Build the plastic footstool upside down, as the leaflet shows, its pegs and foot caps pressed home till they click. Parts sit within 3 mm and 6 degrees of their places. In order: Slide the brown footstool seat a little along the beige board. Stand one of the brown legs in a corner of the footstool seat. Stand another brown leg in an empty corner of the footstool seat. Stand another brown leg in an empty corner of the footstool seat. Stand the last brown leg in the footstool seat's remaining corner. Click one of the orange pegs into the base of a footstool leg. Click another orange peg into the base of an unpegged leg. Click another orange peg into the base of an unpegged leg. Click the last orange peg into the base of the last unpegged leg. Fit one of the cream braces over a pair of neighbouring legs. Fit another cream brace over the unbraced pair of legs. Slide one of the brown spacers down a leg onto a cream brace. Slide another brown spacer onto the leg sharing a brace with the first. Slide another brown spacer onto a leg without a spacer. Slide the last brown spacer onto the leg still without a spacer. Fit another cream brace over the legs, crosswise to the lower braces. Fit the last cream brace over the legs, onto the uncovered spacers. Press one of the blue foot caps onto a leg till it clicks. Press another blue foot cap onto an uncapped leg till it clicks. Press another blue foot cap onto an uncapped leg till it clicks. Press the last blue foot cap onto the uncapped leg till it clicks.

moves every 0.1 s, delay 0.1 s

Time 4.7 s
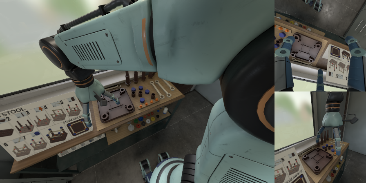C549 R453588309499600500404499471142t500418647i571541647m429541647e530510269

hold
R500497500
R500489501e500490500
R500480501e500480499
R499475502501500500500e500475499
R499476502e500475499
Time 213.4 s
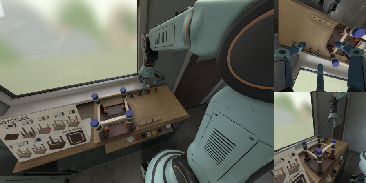C549 R510600355500600500401500485089t500448647i545526647m455526646e538509277

hold
hold
hold
hold
hold
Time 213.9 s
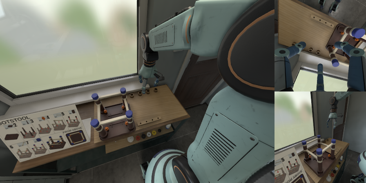C549 R510600355500600500401500485089t500448647i545526647m455526646e538509277

hold
hold
hold
hold
hold
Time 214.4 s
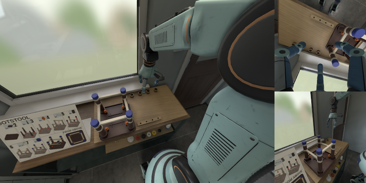C549 R510600355500600500401500485089t500448647i545526647m455526646e538509277

done
